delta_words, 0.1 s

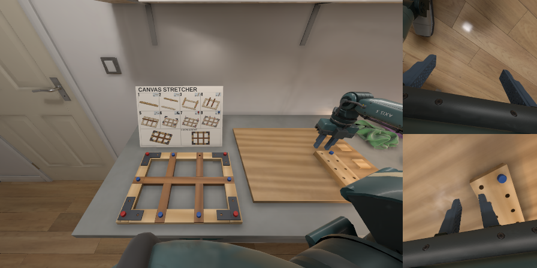R 520 422 436, 0 100 0, 97 0 -26, 30. L -344 940 -220, 0 100 1, -94 1 -35, 110. Base. Head -20 39. Camera 1342, 0 63 77, 100 0 0

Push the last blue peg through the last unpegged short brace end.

R right 44 down 1 tipaway 0 L right 0 B500500500 E501500
